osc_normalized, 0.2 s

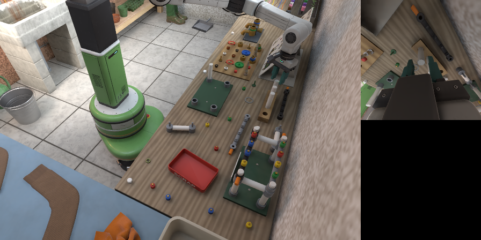R 921 68 127, -1 0 -100, 86 -50 -1, 39. Base. Camera 895 -963 837, -29 61 -74, 90 43 1

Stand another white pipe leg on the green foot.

[-0.001, 0.000, -0.124, 0.000, 0.000, 0.000, 0.17, 0.000, 0.000, 0.000]
